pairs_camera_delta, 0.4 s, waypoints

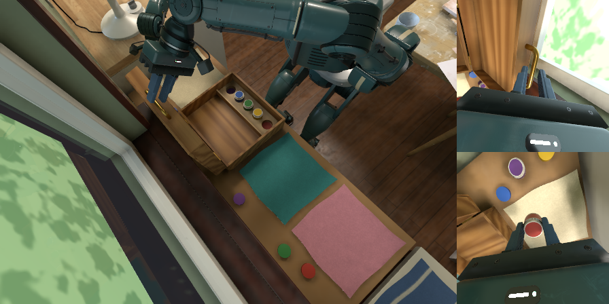R -229 -311 877, 4 36 93, -43 -84 34, 36. L -170 -133 537, -46 69 56, -62 20 -76, 22. Base. Camera 829, -10 -34 -93

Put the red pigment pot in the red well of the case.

R: position x=+0 y=+0 z=+0 grip=-10 | L: position x=+30 y=-17 z=-20 rotation rx=+0.0 ry=+1.6 rz=+0.7 | base forward=+0 left=+0 turn_left=+0.0
